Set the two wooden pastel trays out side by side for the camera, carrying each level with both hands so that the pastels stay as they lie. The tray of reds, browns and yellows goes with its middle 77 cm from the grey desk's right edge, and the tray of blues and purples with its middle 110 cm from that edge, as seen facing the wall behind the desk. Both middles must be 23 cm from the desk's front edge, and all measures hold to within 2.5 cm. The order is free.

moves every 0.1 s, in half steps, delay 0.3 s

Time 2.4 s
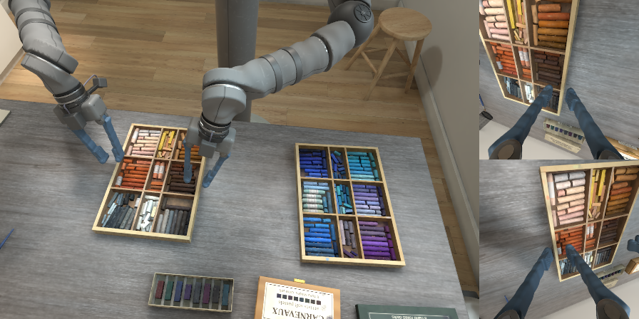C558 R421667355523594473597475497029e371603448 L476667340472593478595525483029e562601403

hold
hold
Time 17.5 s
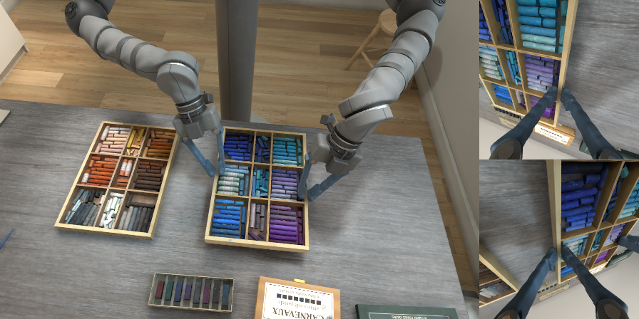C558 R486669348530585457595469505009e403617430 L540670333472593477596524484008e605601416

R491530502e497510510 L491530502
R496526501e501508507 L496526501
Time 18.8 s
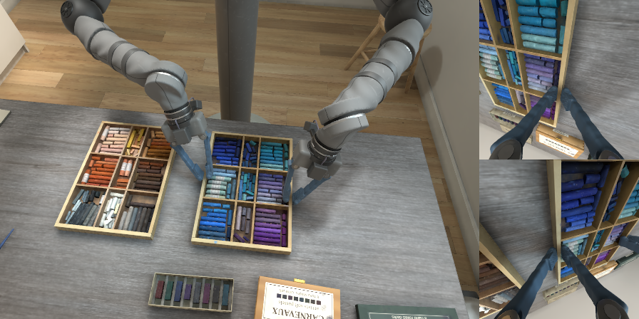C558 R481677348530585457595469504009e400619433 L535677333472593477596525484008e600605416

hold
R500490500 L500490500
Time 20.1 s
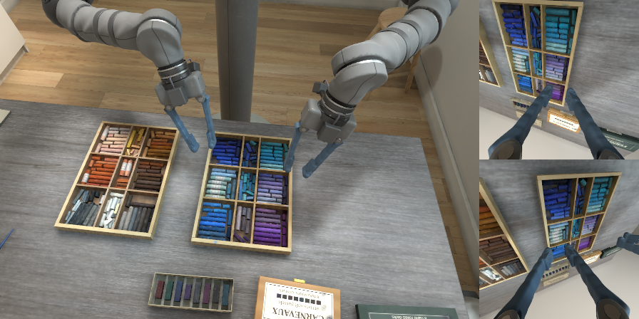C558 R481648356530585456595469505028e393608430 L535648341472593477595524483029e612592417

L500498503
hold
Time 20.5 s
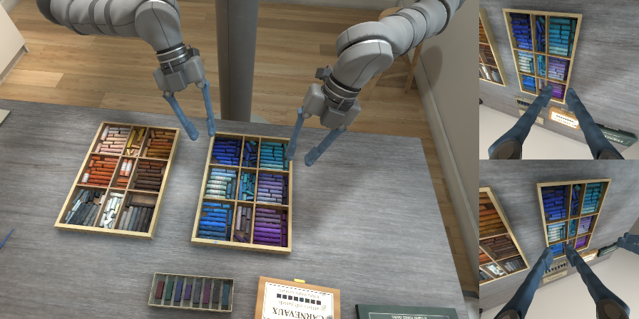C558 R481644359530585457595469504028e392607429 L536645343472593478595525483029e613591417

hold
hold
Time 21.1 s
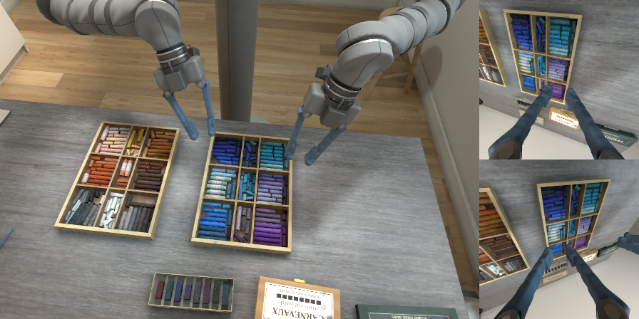C558 R481644359530585457595469504028e393607429 L536645343472593478595525483029e613591417

hold
hold
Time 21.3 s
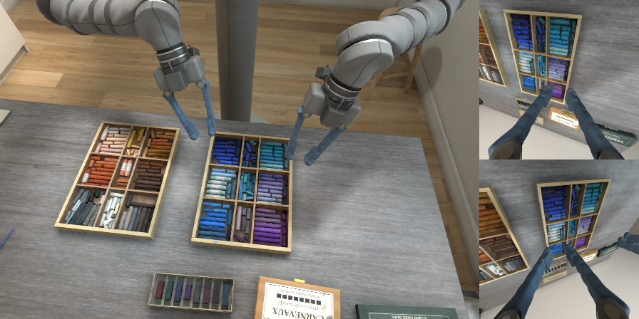C558 R481644359530585457595469505028e393607429 L536645343472593478595525483029e613591417

done
